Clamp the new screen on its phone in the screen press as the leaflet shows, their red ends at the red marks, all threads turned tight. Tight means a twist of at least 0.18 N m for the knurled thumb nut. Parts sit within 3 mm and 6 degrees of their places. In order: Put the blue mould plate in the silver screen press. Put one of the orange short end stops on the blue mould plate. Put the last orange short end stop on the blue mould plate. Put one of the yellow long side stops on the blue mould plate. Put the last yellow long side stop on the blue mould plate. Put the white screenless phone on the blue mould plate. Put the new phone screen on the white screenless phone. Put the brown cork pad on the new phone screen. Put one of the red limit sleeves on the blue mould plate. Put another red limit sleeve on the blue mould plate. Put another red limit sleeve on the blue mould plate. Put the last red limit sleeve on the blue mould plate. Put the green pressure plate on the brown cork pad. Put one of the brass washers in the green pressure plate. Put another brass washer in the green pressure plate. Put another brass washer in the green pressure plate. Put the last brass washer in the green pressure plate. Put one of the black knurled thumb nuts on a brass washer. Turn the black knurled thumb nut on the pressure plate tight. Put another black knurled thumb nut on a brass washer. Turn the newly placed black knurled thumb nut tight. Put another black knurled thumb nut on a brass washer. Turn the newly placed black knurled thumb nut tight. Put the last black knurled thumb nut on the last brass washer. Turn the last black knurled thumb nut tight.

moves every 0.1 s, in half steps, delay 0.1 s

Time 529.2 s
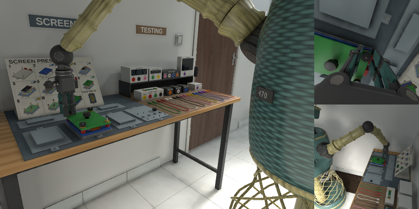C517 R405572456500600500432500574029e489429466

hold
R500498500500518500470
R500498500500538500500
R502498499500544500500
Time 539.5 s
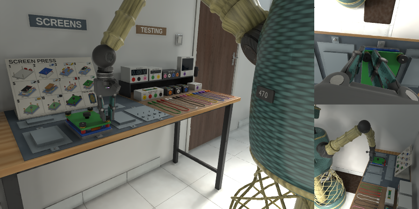C517 R451571441500600500413500452020e509416481

R502504499500618500500
R502504499500616500500
R503504500502608499500
R503504500502568499500
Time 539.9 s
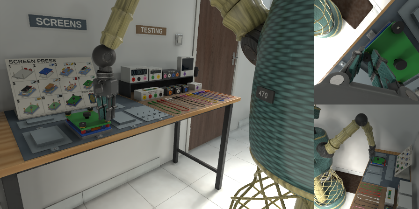C517 R451571441500600500412500547020e505408462

hold
hold
R500500500500500500500
hold
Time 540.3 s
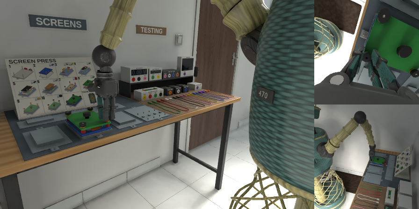C517 R451571441500600500429500570020e503406455

hold
hold
R500500500500500500510
R500500500500500500509
hold
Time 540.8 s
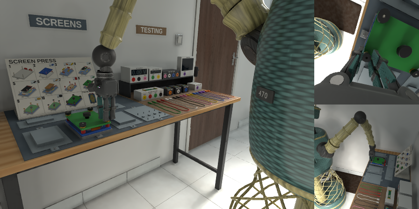C517 R451571441500600500429500570029e503406456

hold
hold
R497502503
R491508508
R481508492
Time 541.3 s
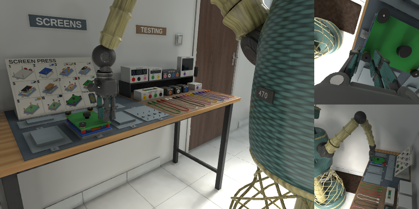C517 R450571441500600500429500570029e503406456

R472502471
R478500466
R497500477
R521500501
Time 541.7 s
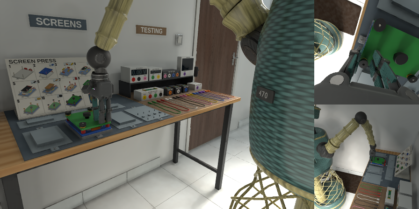C517 R447572438500600500429500570030e500408453

R536498522
R545498536
R543498537
R524498532500502497500
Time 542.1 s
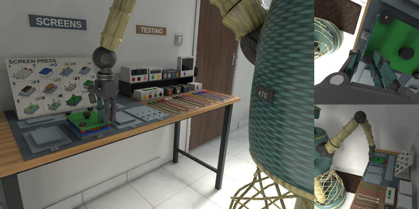C517 R451572440499600500429499570030e503406454

R502498519
R477500498
R463502476
R457500463
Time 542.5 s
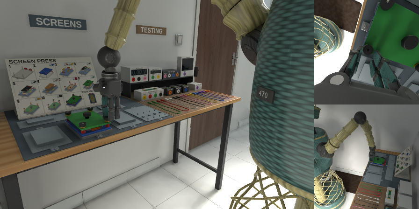C517 R453572445500600500429500571031e504406458

R459500459
R478500466
R498498478
R521498501
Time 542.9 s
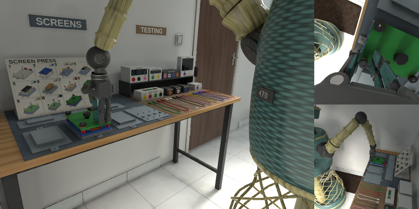C517 R446572438501600500429501571029e500408453

R536498522
R545500536
R543500537
R522498531
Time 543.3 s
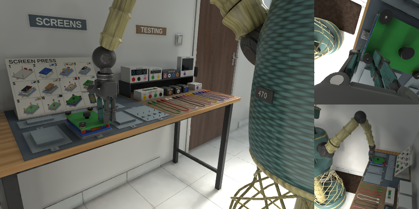C517 R452572441499600500429500571031e503406454

R504498520
R479500499
R464502475
R457500463
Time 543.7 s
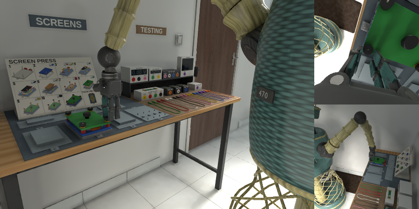C517 R454572445500600500429500571031e504406458

R459500459
R478500466
R498500478
R521498501
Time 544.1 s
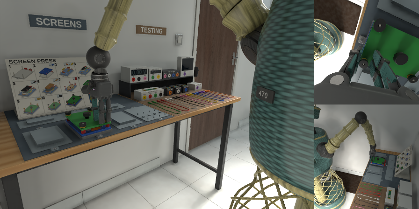C517 R447572438501600500429501571030e500408453

R536498522
R545498536
R541498539
R525498531
